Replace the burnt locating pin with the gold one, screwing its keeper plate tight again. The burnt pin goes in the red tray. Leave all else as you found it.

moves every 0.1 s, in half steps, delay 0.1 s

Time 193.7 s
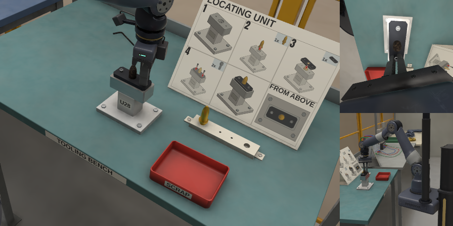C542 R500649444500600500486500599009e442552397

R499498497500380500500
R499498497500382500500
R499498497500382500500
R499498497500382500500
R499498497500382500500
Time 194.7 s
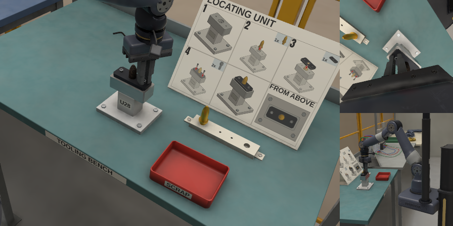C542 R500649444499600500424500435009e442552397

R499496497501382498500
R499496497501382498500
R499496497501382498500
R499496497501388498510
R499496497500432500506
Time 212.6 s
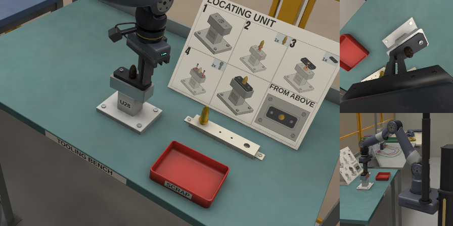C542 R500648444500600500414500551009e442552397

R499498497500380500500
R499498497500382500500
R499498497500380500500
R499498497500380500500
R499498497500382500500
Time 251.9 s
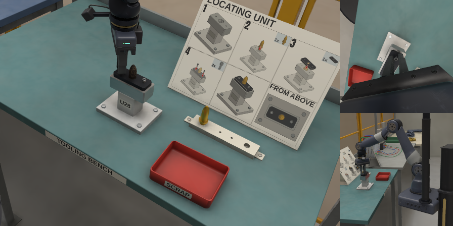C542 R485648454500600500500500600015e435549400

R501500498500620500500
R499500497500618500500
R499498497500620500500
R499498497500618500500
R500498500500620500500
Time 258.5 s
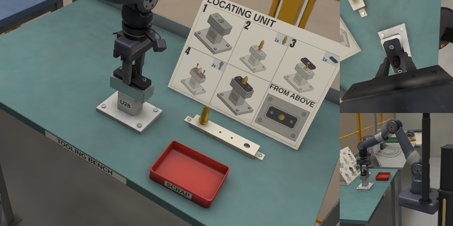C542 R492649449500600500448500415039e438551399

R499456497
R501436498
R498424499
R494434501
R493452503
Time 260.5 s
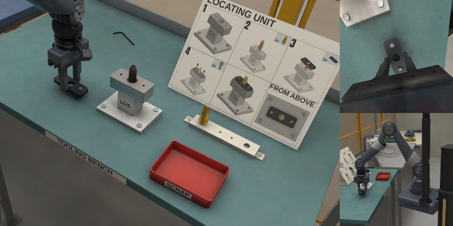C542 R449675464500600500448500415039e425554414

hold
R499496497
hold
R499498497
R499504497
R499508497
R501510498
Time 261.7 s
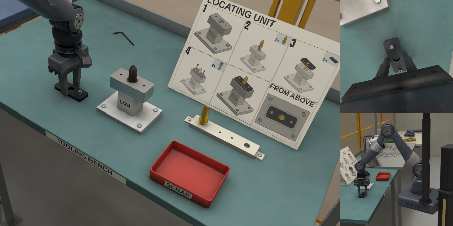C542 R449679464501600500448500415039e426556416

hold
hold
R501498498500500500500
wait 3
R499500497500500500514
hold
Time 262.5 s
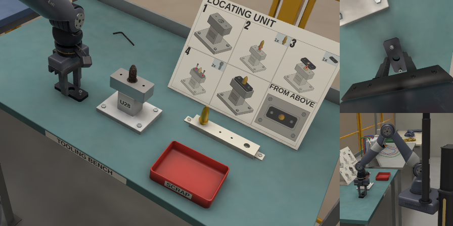C542 R449679464501600500448500415042e426556416

hold
hold
hold
R499490497
R499478497502500501500
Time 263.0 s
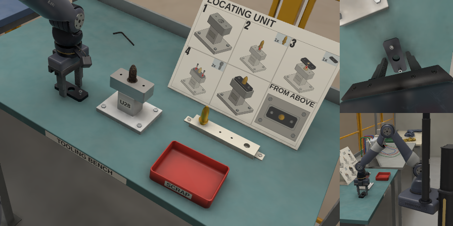C542 R449678464501600500448500415053e426555416

R505462496500500500500
R513446494499500497500
R532434487495500492500
R556426478491500487484
R575420471488500481500
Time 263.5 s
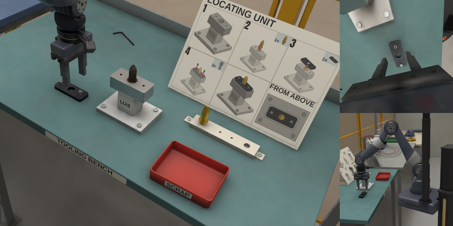C542 R459661461508600496448500415046e424550408

R585420466486500477500
R591424465486500477500
R593426464486500477500
R587434467486500477500
R578446469487500480500
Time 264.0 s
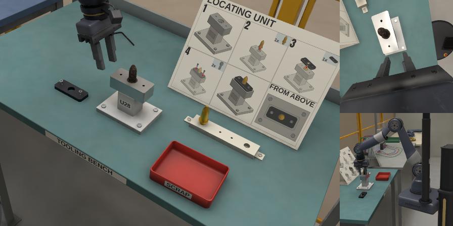C542 R482641452528595483448500415037e425546401

R566464473489500484500
R553482479492500486500
R535506486495500490500
R517530492
R502542497
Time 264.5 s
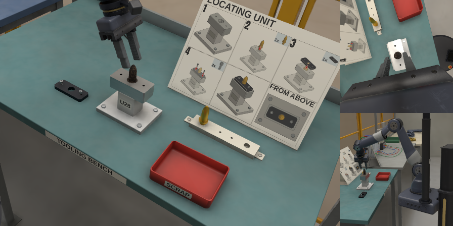C542 R493642449536591478448500415037e428548402

R499542497
R498534499
R499524497498500499462
R499514497
hold
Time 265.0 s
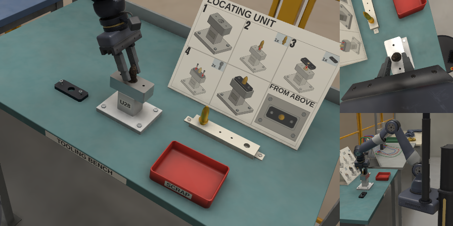C542 R493649449536590478448500415023e431550405

hold
hold
hold
R498482499
R498466499
R499458497
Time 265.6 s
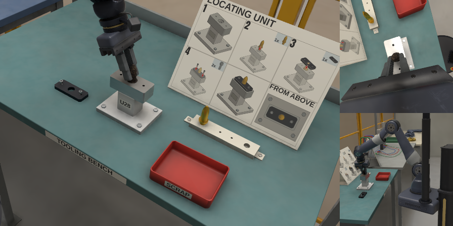C542 R492647449536590477448500415019e430549404

R500456496504502500500
R511462483511510502500
R521474466520522506500
R538488443534538510500
R549496425548550514500
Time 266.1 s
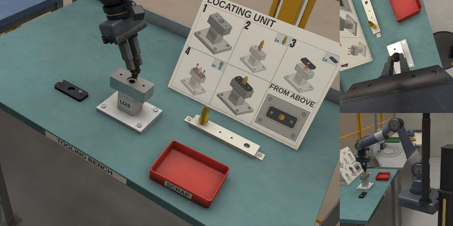C542 R497639442529595487434510426019e429545395

R559508414554556515500
R561520411556560516500
R563532410556562516500
R564536413555560513500
R563540414555558513500
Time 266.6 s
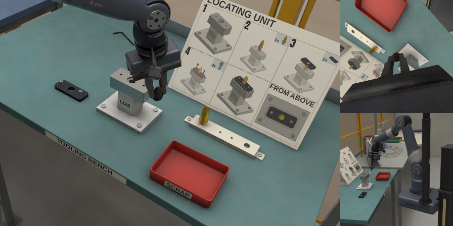C542 R514646419518595526404523482019e438544379

R560542415554558515500
R561544418553556514500
R556544426546550513500
R545544439539542510500
R533540455529532506500
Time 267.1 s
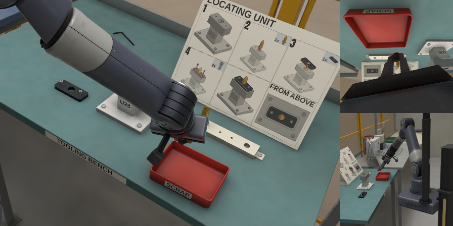C542 R530658399527578556407505537019e455553365

R519532474517518503500
R507524488508508503500
R502512497
R498502499
hold
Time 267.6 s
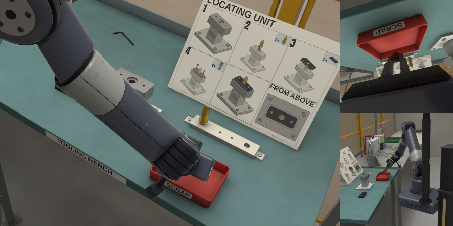C542 R533664395530574560411500545019e460557362

hold
hold
hold
R499498502
R498498503
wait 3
R498510499
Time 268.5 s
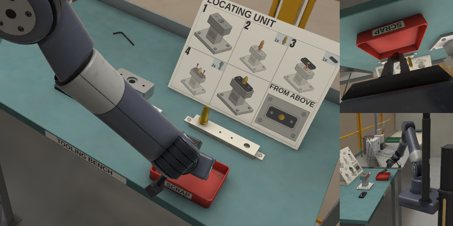C542 R533664395530574560411500545019e460557362

R498524499
R498532499
R498534499
R498526499
R497516501
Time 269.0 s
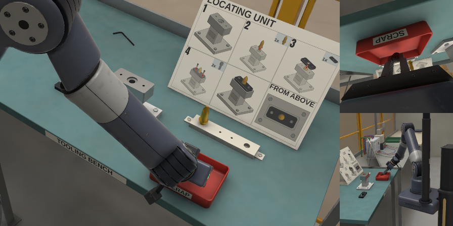C542 R533671395530574560411500545019e465561362

R497512501
R498510499
hold
hold
hold
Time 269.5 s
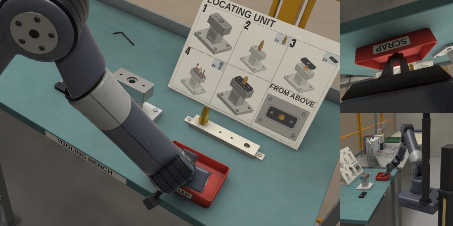C542 R532674395530574560411500545019e466563362

R500498500500500500517
hold
R497500501
hold
hold
R498498499
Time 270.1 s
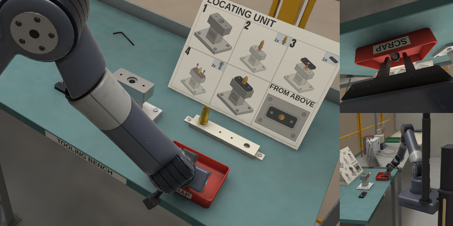C542 R532674395530574560411500545036e466563362

R498490499
R498474499
R500462500
R499460502
R501464513496500502500
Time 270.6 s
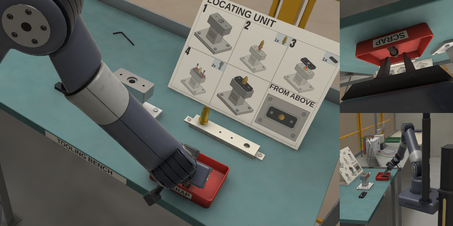C542 R533668395530574560411500545036e462559362

R504472531489502507500
R510478556478502512503
R515478578471502517500
R520478593464504520500
R521480598460506522500
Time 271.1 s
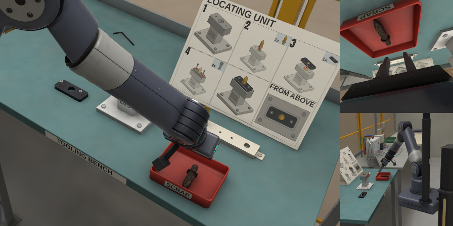C542 R535661409522587544411499547039e459557375

R521480598457506523500
R520482593460506522500
R516486583465506518500
R511490568472504515500
R509494550479502511500
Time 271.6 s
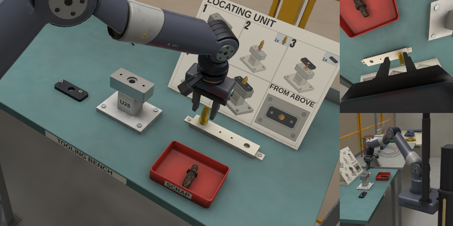C542 R541657436504600507414500551039e467573397

R506502532486502508500
R502504515
R501502503499500502500
hold
hold
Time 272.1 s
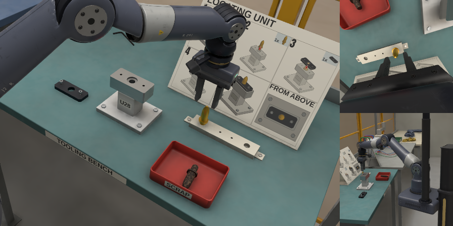C542 R542657441500600500415500552039e470580402

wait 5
R499498497
hold
hold
hold
R504512500
R508528503
R508544503
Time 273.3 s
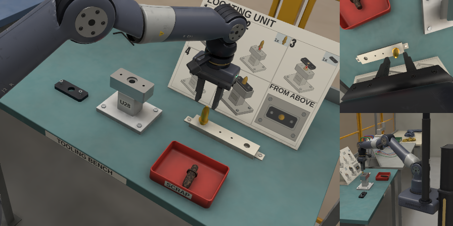C542 R543659441500600500415500552039e471582402

R504550500
R501542498
R499532497
R498522499
R498516499
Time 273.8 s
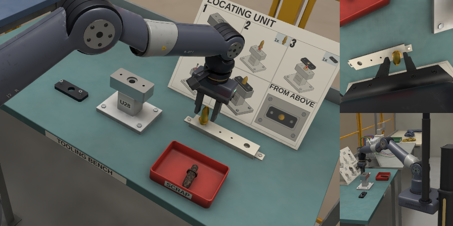C542 R544670441500600500415500552039e474587403

hold
hold
R498498499500500500461
hold
hold
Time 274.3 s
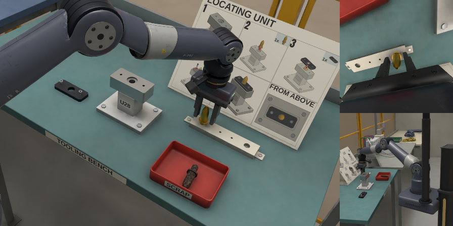C542 R544672441500600500415500552025e474588403

hold
hold
hold
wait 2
R499484497
R499468497
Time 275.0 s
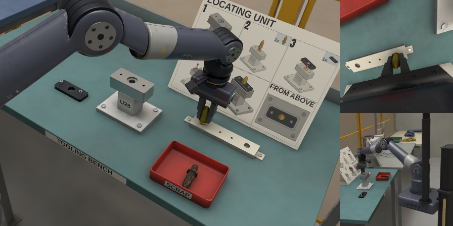C542 R544672441500600500415500552019e474587403

R500458500
R497456501
R483456501
R466456502
R443450509
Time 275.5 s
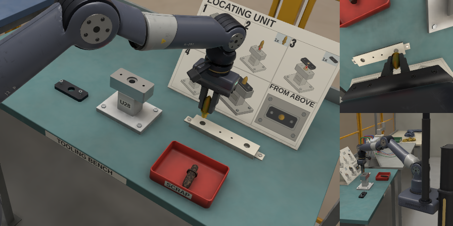C542 R542661442500600500415500552019e470580402

R422440512
R408434511
R403434512
R399438515
R399444515
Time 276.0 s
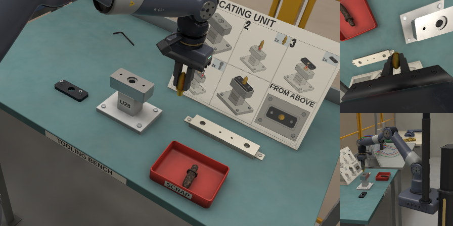C542 R519645445501600500415500552019e451559399

R402460514
R407476513
R425494510
R444506507
R467514503
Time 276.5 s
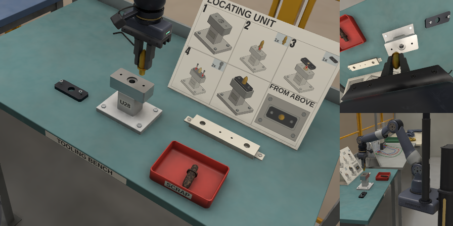C542 R494640449500600500415500552019e437549397

R486516500
R497514498
R499510497
R501504498
hold
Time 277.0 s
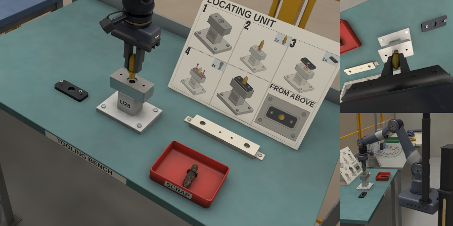C542 R492643449500600500415500552019e437549397

R499498497
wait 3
R499500497
R499504497
R499508497
R499508497
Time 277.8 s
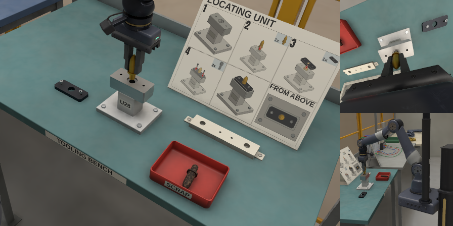C542 R493645449500600500415500552019e437550398

R499508497
R499508497
R499508497
R499508497
R499508497
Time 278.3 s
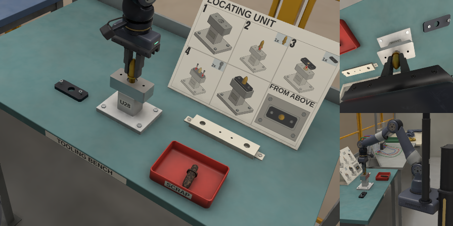C542 R493647449500600500415500552019e438550398

R499508497
R499508497
R499508497
R499508497
R499508497
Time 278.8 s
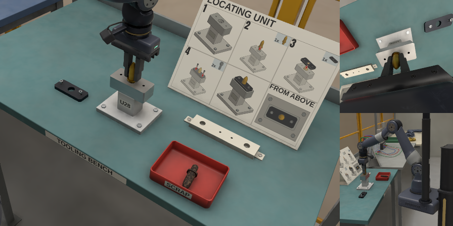C542 R493650449500600500415500552019e439551399

R499504497
hold
hold
R499500497500500500517
hold
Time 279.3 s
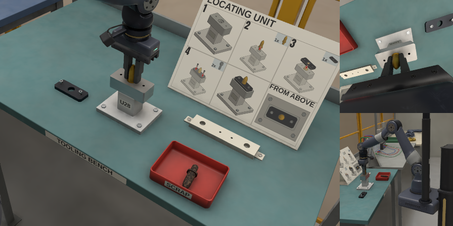C542 R493651449500600500415500552021e439551399

hold
hold
hold
hold
R498488499
R498472499
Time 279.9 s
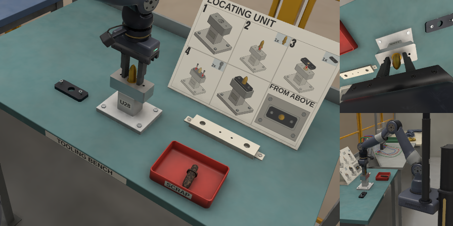C542 R493650449500600500415500552036e439551399

R499454497
R499442497
R494444499500496500500
R486458503500488500500
R468474510500466500520
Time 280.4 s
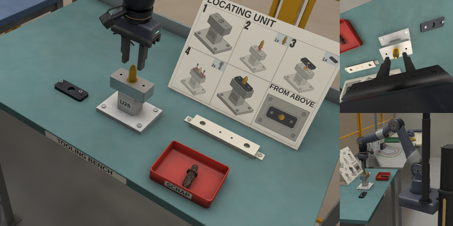C542 R491637449500600500411500545036e435548396

R440486521500438500500
R416502528500416500500
R406520533500404500500
R406544533500402500500
R412566532500408500500
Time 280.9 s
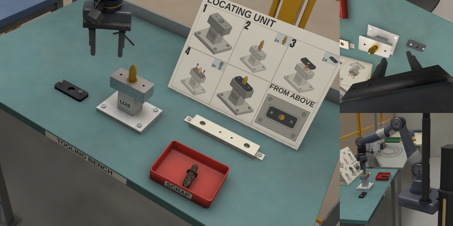C542 R468643458501600500406500465056e425545397

R419582527502416501500
R429588524502426501500
R441582519500438500500
R453572515500452500500
R468554510502466501500
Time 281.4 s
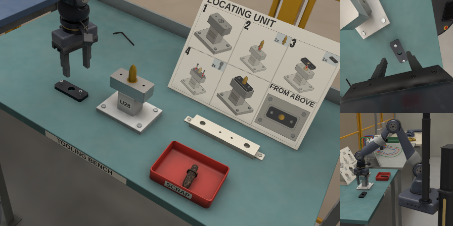C542 R451665464501600500442500418056e423549408

R481536504502480501500
R490520501500490500500
hold
hold
hold
hold
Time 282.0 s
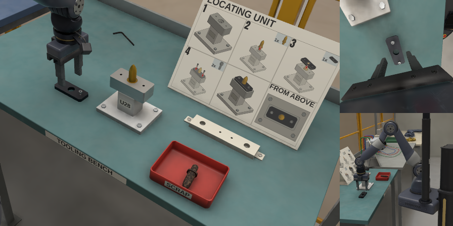C542 R449669464500600500448500415056e423551411

hold
R502500497
hold
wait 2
R502514497
R503530495
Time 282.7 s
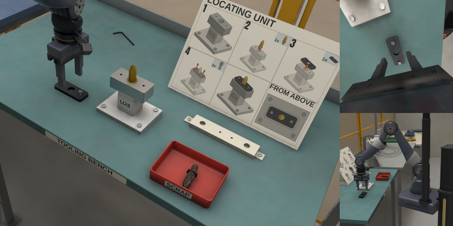C542 R450671464500600500448500415056e424552412

R502534497
R499532497502500501500
R499526497
R502518497
R501508498
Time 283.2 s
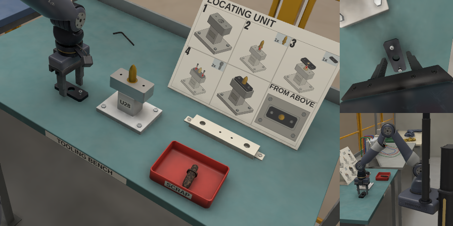C542 R450679464500600500448500415056e427555416

hold
hold
R499498497500500500460
R499498497500500500460
R499498497500500500460
R501498498500500500460
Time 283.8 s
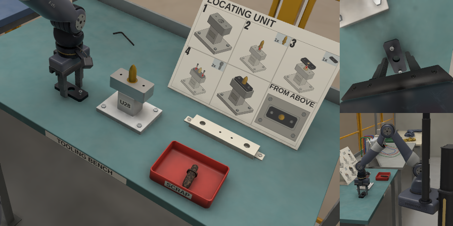C542 R450679464500600500448500415042e427556416

R501498498500500500460
hold
hold
hold
R499482497
R501462498
